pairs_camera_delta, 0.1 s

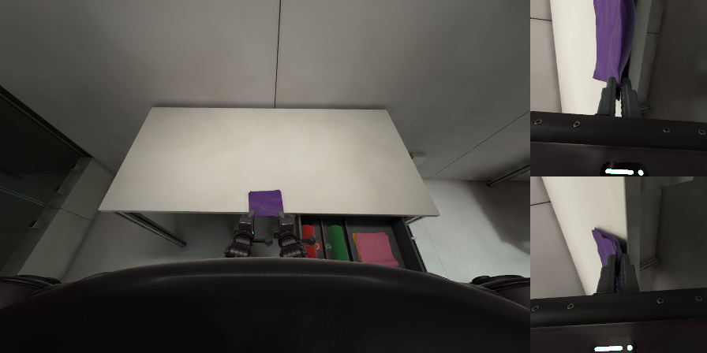R 64 162 762, -11 -44 89, -1 90 44, 5. L -54 159 763, 14 -43 89, -1 90 44, 6. Base. Head 0 58. Camera 1641, 0 -53 -85

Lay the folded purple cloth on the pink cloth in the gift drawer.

R: position x=+0 y=-4 z=-15 rotation rx=-0.5 ry=+0.2 rz=-0.1 grip=-1 | L: position x=+0 y=-5 z=-15 rotation rx=-0.5 ry=+0.0 rz=+0.0 grip=-2 | base forward=+0 left=+0 turn_left=+0.0 | head pan=+0.0 tilt=-0.1
